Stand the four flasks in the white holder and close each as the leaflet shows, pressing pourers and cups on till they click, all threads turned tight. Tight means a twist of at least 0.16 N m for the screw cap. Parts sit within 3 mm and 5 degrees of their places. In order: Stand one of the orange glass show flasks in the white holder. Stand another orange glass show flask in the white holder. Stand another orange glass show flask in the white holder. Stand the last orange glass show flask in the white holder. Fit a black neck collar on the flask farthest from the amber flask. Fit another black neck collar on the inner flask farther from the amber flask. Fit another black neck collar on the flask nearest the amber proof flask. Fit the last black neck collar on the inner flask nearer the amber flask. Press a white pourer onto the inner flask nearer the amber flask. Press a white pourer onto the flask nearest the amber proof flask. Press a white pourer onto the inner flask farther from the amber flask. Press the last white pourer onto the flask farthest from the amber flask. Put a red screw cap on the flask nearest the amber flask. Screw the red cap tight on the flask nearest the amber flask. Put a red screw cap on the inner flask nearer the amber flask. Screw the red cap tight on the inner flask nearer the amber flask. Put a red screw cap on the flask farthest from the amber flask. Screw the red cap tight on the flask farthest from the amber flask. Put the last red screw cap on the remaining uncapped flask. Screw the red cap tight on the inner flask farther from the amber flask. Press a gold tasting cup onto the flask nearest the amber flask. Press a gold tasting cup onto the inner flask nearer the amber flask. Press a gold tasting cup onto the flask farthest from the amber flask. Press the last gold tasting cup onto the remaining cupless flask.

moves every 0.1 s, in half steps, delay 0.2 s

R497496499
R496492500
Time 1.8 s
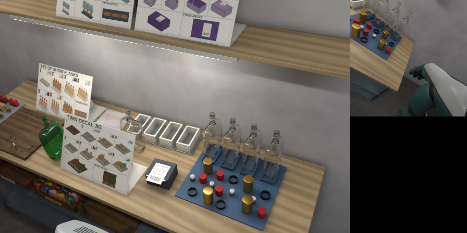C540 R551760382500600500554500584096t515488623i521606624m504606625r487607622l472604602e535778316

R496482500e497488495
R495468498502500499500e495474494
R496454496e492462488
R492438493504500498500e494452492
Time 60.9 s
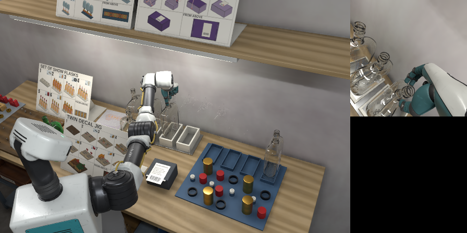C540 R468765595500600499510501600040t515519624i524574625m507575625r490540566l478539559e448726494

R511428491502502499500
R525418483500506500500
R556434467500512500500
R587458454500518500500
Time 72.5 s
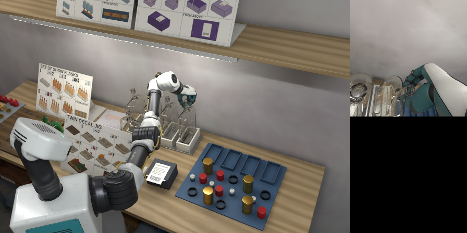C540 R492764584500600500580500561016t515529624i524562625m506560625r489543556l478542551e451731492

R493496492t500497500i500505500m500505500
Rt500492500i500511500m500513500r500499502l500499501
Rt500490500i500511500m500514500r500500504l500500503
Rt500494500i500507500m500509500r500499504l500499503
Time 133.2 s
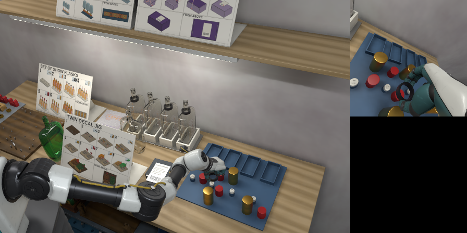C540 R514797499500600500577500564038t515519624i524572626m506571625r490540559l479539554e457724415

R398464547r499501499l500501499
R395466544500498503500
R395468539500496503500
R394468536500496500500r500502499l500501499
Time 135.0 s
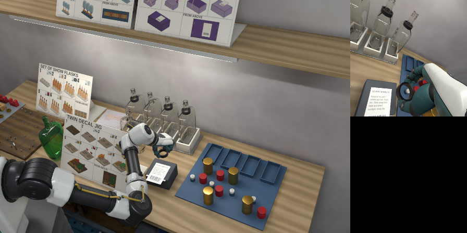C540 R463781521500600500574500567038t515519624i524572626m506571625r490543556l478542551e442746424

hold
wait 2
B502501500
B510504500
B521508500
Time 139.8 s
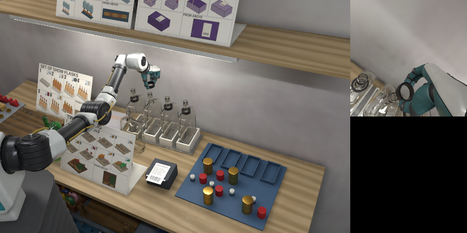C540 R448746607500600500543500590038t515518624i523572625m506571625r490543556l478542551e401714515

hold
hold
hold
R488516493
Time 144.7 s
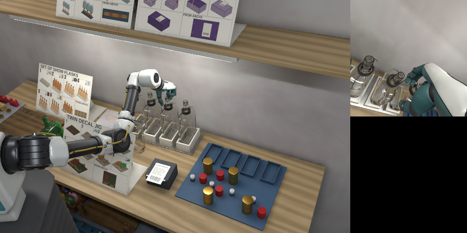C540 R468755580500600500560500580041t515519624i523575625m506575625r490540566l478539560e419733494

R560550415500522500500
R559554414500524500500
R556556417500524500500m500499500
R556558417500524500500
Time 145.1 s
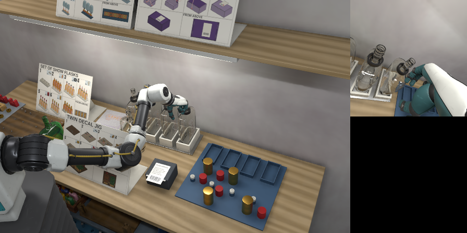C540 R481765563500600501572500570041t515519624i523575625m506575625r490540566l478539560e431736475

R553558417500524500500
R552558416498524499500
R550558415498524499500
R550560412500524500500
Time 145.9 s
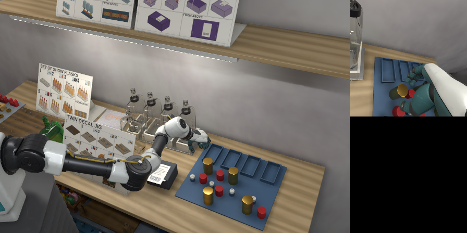C540 R503790530500600500591500542041t515519624i523575625m506574625r490540566l478539560e444728448

R537552412500524500500
R532542425500520497500
R520530447498514499500
R511516468498508499500
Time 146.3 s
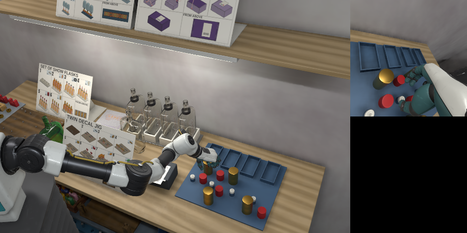C540 R512802512499600500596501527041t515519624i523575625m506574625r490540566l478539560e445726441

R504506483500504500500
hold
R497496497
hold
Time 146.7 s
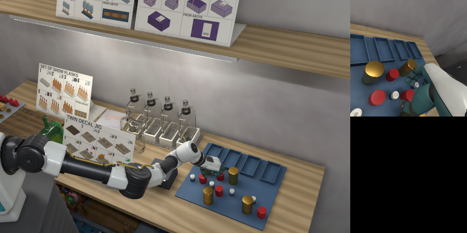C540 R515806506500600500598500521041t515519624i523575625m506574625r490540566l478539560e444728439

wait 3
R496494502
hold
R496494502
hold
hold
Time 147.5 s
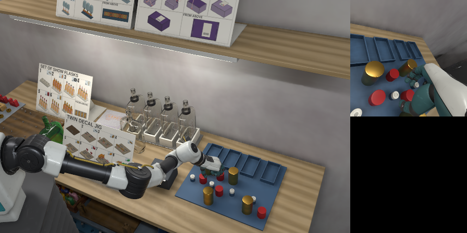C540 R515806506500600500598500522041t515519624i523575625m506574625r490540566l478539560e444728440

hold
R496512499t500502500i500499500
R498532499t501508499i500496499m500497499r500500499l501500499
R497552498t500503500i500499500m500499500l501500500
R497558500t500508498i500496499m500496499r500500498l500500498
R494552501t500501500i500500501m500500501r499500500l500501500
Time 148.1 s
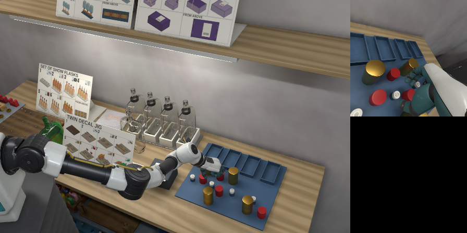C540 R515809506499600500598501522038t515521624i523574625m506574625r490540566l479539560e442732441

R494538501t500507499i500496500m500497500r500500499l500500499
R496516499t500499500i500500501m500500501r500500501l500500501
R496502499t500496501m500499500
Ri500501500
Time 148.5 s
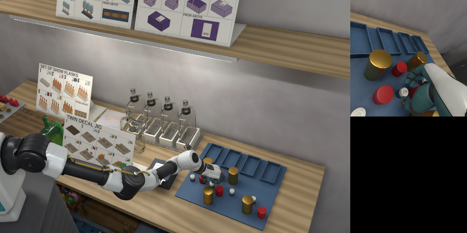C540 R515820506499600500598501522030t515527624i523571625m506572625r490540565l479539559e435742449

hold
hold
R497496497t500505500i500495500m500495500
Rt500506500
R496498499i500495500m500495500
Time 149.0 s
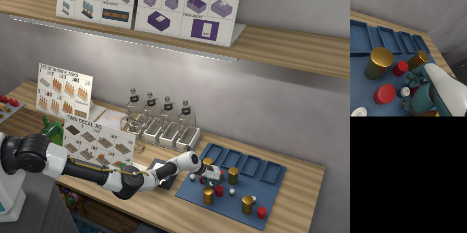C540 R515821506500600500598500522033t515523624i523571625m506571625r490540566l478539559e434743450

Rt500505500i500494500m500495500
Rt500504500i500495500m500495500
Rt500504500i500494500m500495500
Rt499500500i500494500m500495500
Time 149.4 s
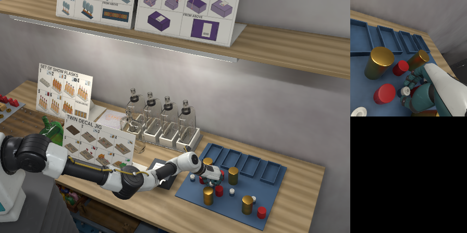C540 R515821506500600500598500522021t515529624i523565626m506565625r490540566l478539559e434743450

R497492498t500506498i500497499m500498499
R497476498t501518494i499493497m500494497r500500498l501500498
R496456502t503528489i498489495m500490494r500500497
R486434517500498500500t503528489i497487495m499488494l501500497
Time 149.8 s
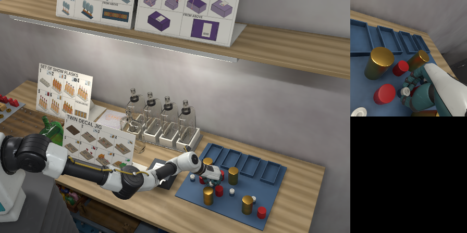C540 R515821506500600500598500522016t515530625i524560626m506561626r490540566l478539559e434743450

R474424536500494500500i497486495m499487494r500500497
R461424556500490500500r500500497l501500497
R451428574500486500500r500500497
R445434581500484500500m500487494r500500497l500500498
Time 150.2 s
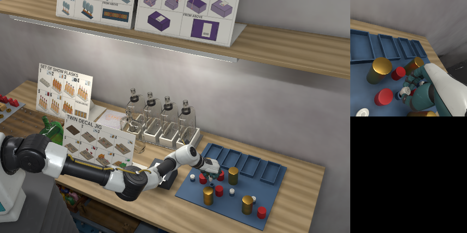C540 R513810510500600500597500523012t515533624i523561625m506561625r490540563l479539557e440736443

R443436587500484500500r500501497l500500498
R442438585499482502500
R440440585499482502500r500501498l500501498
R439440582500480500500
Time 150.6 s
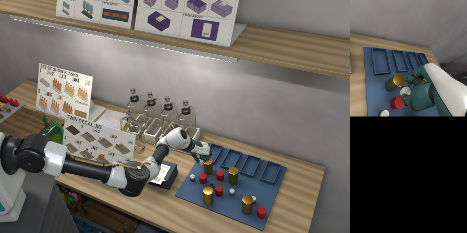C540 R503797525501600500594499533012t515533624i523561625m506561625r490540559l479539554e441732446

R439442582500480500500
R439442582500480500500r499501499l500501499
R439442582502480501500
R438442581502480501500
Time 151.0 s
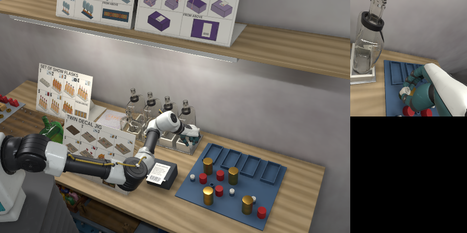C540 R490785544500600500588500547012t515533624i524561625m506561625r490541557l479540552e436738459

R438440581500480500500i498485494r500502499l500501500
R438442581500482500500
R438442581500480500500
R437442582501480498500
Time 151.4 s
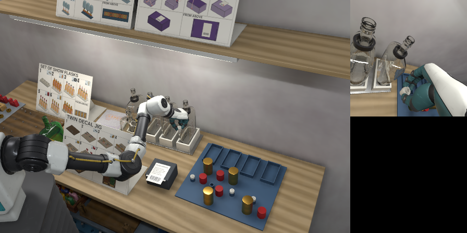C540 R479775559500600500582500557012t515533624i524561625m506561625r490542556l478541551e430741470

R439440582501480498500
R441440581500482500500
R441440581500480500500
R441442581500480500500
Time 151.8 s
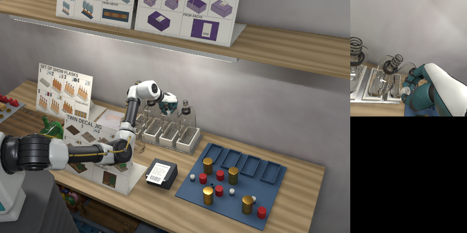C540 R467764575500600500573500568012t515533624i525560625m506561625r490543556l478542551e419740488

R443442580500480500500
R445440579501480498500
R448444574501482498500
R459456554501486498500
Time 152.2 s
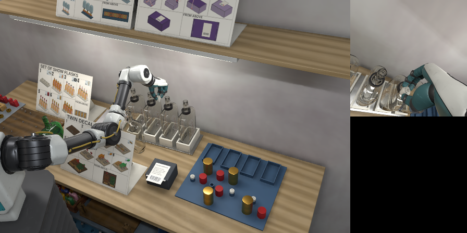C540 R456753592499600499563501577012t515533624i525560625m506561625r490543556l478542551e407730505

R474470533501492498500
R485484516503496500500t504526489
R491488508
R494494501500498500500
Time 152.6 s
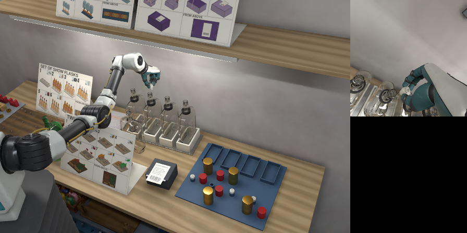C540 R448745604500600499555500583012t515533624i525560625m506561625r490543556l478542551e400717515

R497494498
hold
hold
hold
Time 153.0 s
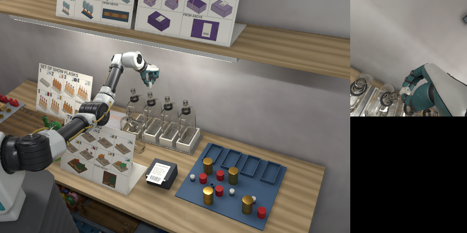C540 R447744606500600500554500584012t516533624i525560625m506561625r490543556l478542551e399715516

hold
R499496494
R499496492
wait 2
R497496498
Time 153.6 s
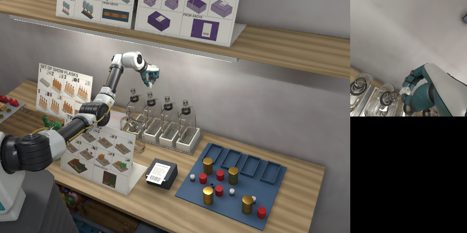C540 R447744605500600500554500584012t516533624i525560625m506561625r490543556l478542551e399716515

hold
R495500496
R489510494
R485522493
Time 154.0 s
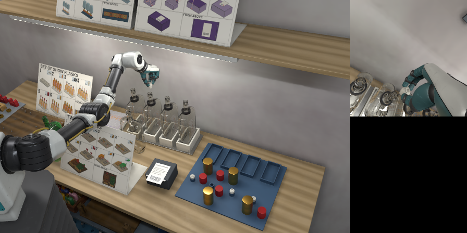C540 R447744605500600500554500584012t516533624i525560625m506561625r490543556l478542551e399715515

R488526496
R495524496
R498522496
R498520496
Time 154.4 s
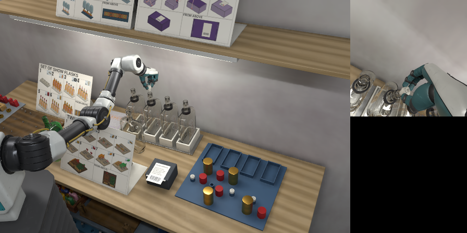C540 R446748605500600500554500584012t516533624i525560625m506561625r490543556l478542551e399719514

R497514498
R495510496
R497504495
hold
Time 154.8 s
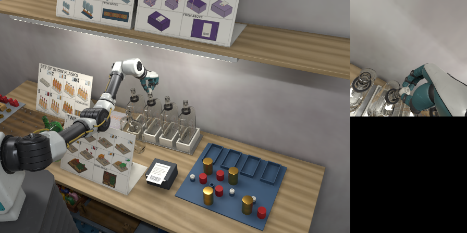C540 R446753605500600500554500584012t516533624i525560625m506561625r490543556l478542551e399721514

hold
Rt505526490i496485494
R497496497
R497504497
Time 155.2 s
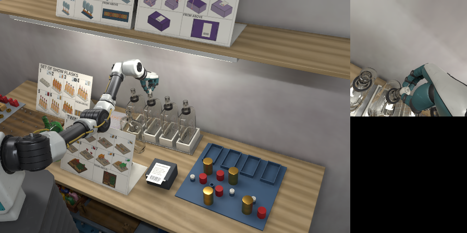C540 R446754605500600500554500584012t516533624i524560625m506561625r490543556l478542551e399722513

R497516497
R498524496
R497524498t501527489
R497530495
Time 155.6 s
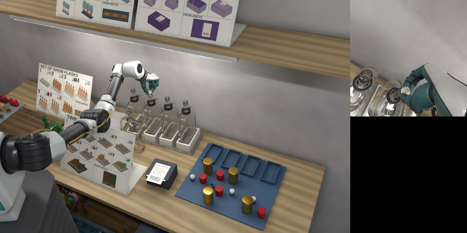C540 R446756605500600500554500584012t518533624i523561625m506559624r490543556l478542551e399722513

R497538495
R498538496t500527489i498486495
hold
R497526498
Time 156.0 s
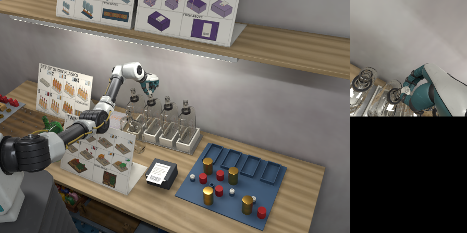C540 R446756605501600502554498584012t519533624i523561625m506559624r490543556l478542551e399723513

R497514497
R497510497
hold
hold
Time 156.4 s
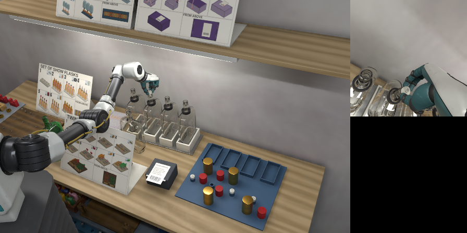C540 R446756605500600501554499584012t518533624i523561625m506560624r490543556l478542551e399722513

hold
R495500496
R497490497
R497488498
hold
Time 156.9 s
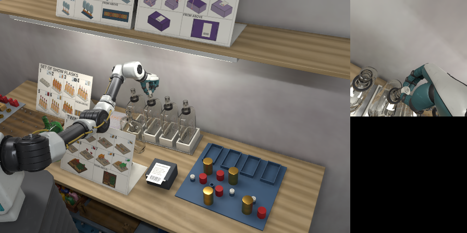C540 R446756605500600500554500584012t518533624i524561625m506560625r490543556l478542551e399722513

hold
R497494495t500520492i498489496m500491496
R497496495t500507498i499496499m500497499
Rt500499500i500501500m500501500
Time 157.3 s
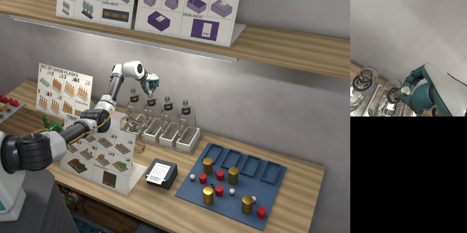C540 R446756605500600499554501584012t518533624i524561625m506560625r490543556l478542551e399722513

Rt500497500i500503500m500503500
Rt500495500i500505500m500505500
Rt498490500i500509500m500510500r500498503l501498502
Rt498492500i500507500l500499503
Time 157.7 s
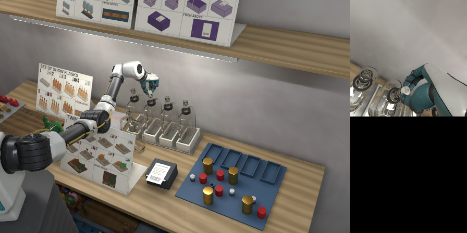C540 R446756605500600500554500584016t518531624i524564626m506562625r490543556l478542551e399723513

Rt498496500i500503500m500505500r500498507l501498506
Rt498499500r500500504
R497486498r500500503l500500503
R497468498r500500502l500500502
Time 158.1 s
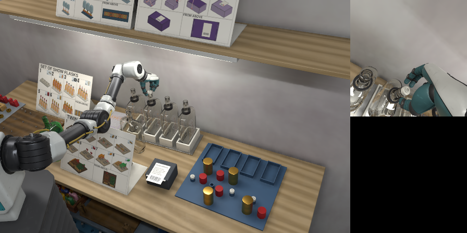C540 R446756605500600500554500584033t516523624i524571626m506571625r490541561l478540556e399723513

R507460482500498500500r500500502
R521468455500492500500r500500502
R536494429500486500500r500500502l501500501
R544520413500480500500
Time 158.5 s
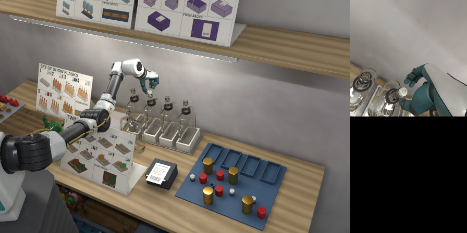C540 R446752604500600500554500584034t515522624i524571626m506571625r490541564l478539558e399722513

R549540406500478500500r500499501
R548550408499480502500
R546552414500480503500
R546556414502480501500
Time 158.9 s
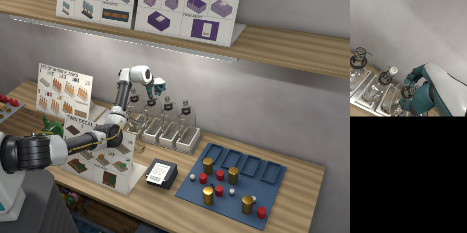C540 R455755589501600500543500590034t515522624i524571626m506571625r490541566l479539559e413734498

R546556417500480500500
R549560416499482502500
R549558416499482502500
R550560415500482500500
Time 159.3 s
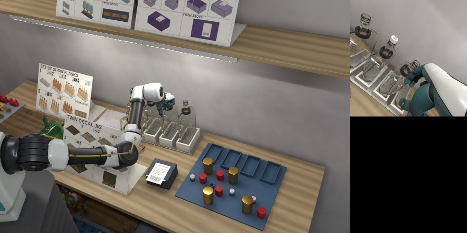C540 R465767572501600500530500595034t515522624i524571626m506571625r490540566l479539559e429738476

R546558417502484501500
R546560417502486501500
R546560414500486500500
R543558414500488500500
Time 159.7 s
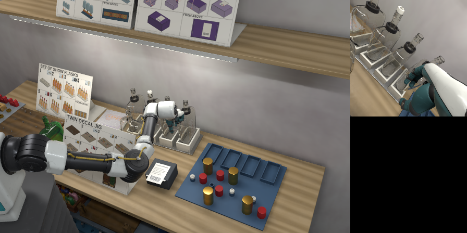C540 R475779556500600500518500598034t515522624i524571626m506571625r490540566l479539559e441730457

R542556413500490500500
R540556412500492500500
R537554412499492502500
R533552414499494502500
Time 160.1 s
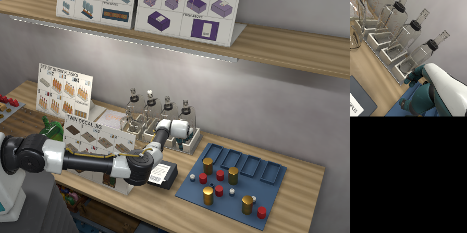C540 R484792539500600500510500600034t515522624i524571626m506571625r490540566l479539559e448719446

R525542428500496500500
R515530446
R505514468
R499504482
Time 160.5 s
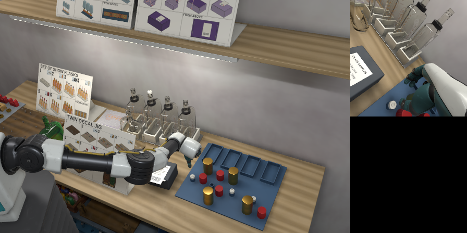C540 R492803522500600500505500600034t515522624i524571626m506571625r490540566l479539559e449715443

R498498490
hold
R496496499
hold
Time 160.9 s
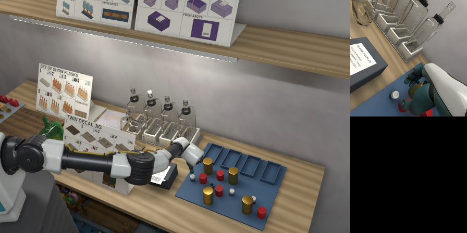C540 R494806518500600500505500600034t515522624i524571626m506571625r490540566l479539559e449714442

hold
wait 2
R494494501
R493494502
hold
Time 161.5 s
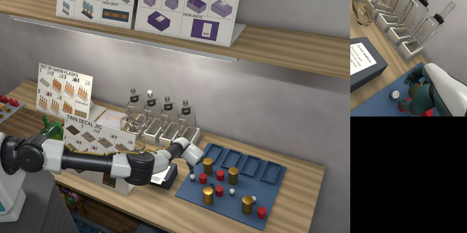C540 R494806518500600500505500600034t515522624i524571626m506571625r490540566l479539559e449714442

hold
hold
R496512499
R496532499
R496552499
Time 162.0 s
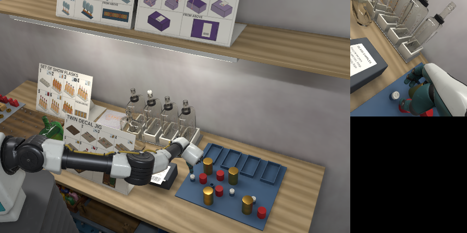C540 R493806518500600500505500600034t515522624i524571626m506571625r490540566l479539559e449716442

R497558500
R494550501
R494536501
R496516499
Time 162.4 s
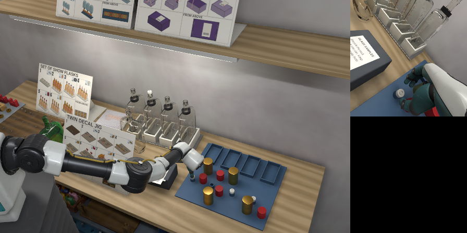C540 R493815518499600500505500600034t515522624i524571626m506571625r490540566l479539559e444728444

hold
hold
hold
hold
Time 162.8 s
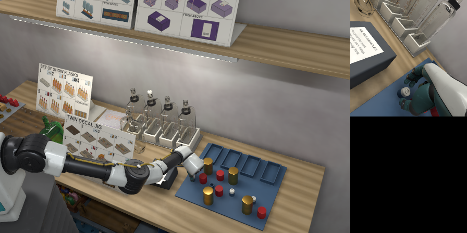C540 R493821518499600500505500600034t515522624i524571626m506571625r490540566l479539559e441733448

R496496499t500505500i500494500m500495500
hold
R496498499t500505500i500494500m500495500
Rt500504500i500494500m500495500
Rt500504500i500494500m500495500
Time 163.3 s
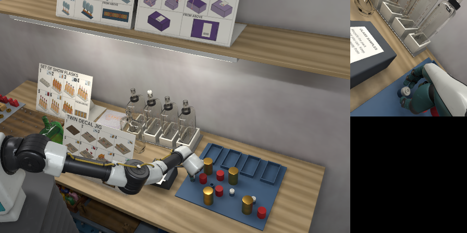C540 R493821518500600500505500600025t515527624i524566626m506567625r490540566l479539559e441733448

Rt500504500i500493499m500495500
Rt500504500i500498499m500495500
R496492499t500501500i500497499m501500500
R497476497t501511497i499493498m500496498r500500499l500500499
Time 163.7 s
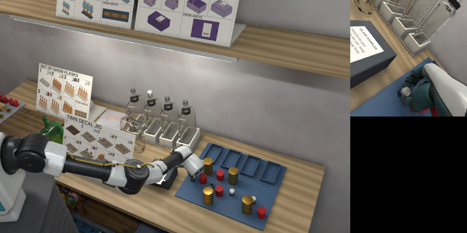C540 R493821518500600500505500600016t515530625i524560626m506562625r490540566l479539559e441733448

R496456502t502520493i498489497m500492496r500500497l500500497
R486434517500496500500t502520493m499491496
R473424537500492500500t502520493i498488496m499490496r500500497
R461422561500488500500r500500497l501501498
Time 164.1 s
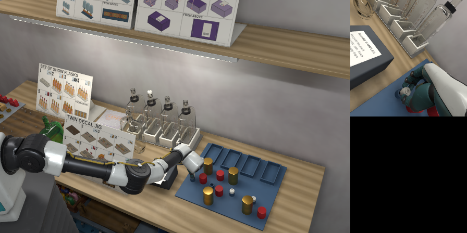C540 R493814519500600500504500600013t515532624i524559626m506561625r490540563l479539557e444727444

R452430577500486500500i497488496l501501498
R446434587500484500500r500500497l500501498
R443438587500486500500
R438440586500488500500r500501497l500500498
